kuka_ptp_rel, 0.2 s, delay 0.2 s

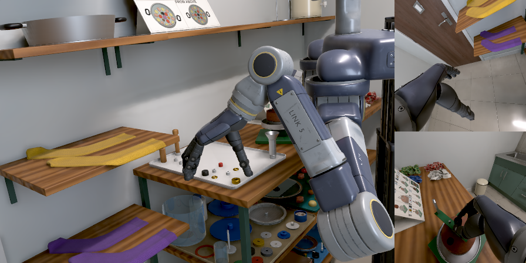R joints 97 73 -69 82 16 -110 133, 233 -741 220, 19 -55 -81, -94 -33 0, 8, tips 15 31 124, 15 63 126, 7 45 63, -10 43 56, -22 42 51. L joints -93 -67 145 127 82 -114 20, 322 350 282, 0 0 -100, -100 0 0, 96, tips 15 12 123, 21 -106 124, 4 -106 125, -13 -107 122, -28 -104 102. Torso joints 556. Base. Camera 177 1030 567, 25 -93 -27, -97 -23 -9

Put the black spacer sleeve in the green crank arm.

R: PTP_REL {A1 0.58, A2 -1.71, A3 -2.09, A4 -0.16, A5 -0.61, A6 1.76, A7 1.76}
R: GRIP(0.0)
L: PTP_REL {A1 -0.03, A2 -0.15, A3 0.11, A4 -0.09, A5 0.14, A6 -0.04, A7 0.05}
